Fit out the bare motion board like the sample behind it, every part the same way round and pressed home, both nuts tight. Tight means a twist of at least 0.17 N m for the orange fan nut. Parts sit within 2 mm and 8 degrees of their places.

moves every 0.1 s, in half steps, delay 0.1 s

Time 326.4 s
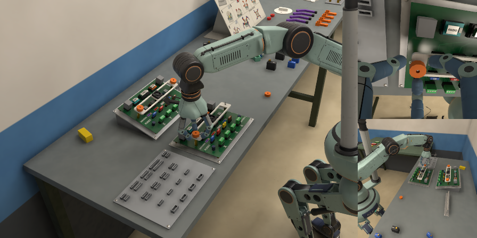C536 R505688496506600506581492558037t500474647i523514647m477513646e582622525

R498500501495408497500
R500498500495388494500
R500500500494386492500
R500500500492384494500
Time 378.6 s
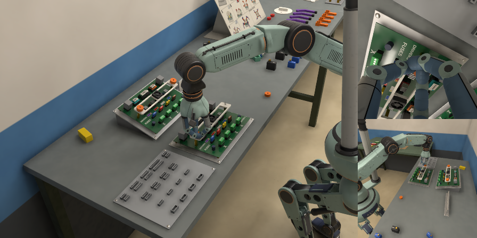C536 R506688496506600506425501566009t500490645i510487640m511502635e582621525

R485504504506614508500
R486504509506614508500t500526483i468500480m509487489
R490504510508616506500
R490504513508614506500i468500481
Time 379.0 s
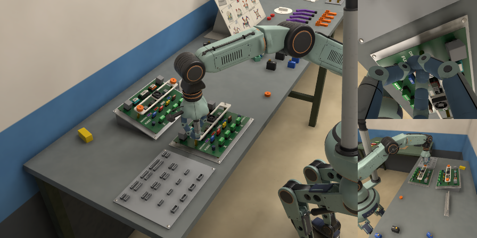C536 R506688495506600505501495600009t500491646i510487641m512501635e582621525

R490504513508616506500t500499501i495515506m485501511
R493504516509608505500i495516506
R495506519507568502500t500506497i488512499m492498505
Rt500519489i476505488m506494494
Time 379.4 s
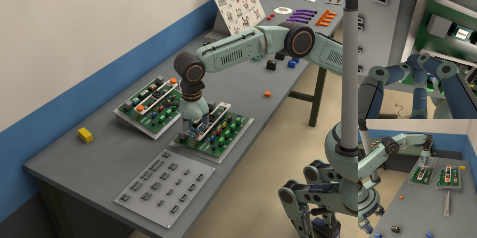C536 R505687494505600505575493565008t500488648i511487643m507499639e582621525

R500512513502504499500t500529481i467500477m517489483
Rt500528481
Rt500526482i470499479m515489485
Rt500515489i478504487m504494494
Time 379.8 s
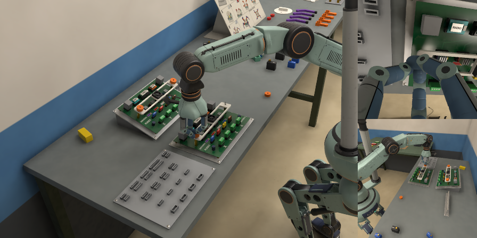C536 R504687494504600505582494557007t500491646i509486641m509499637e582622525

Rt500497498i496514500m484506506
Rt500484501i511523505m470514510
R504504515t500483502i514525506m469514511
Ri513522506m471514511
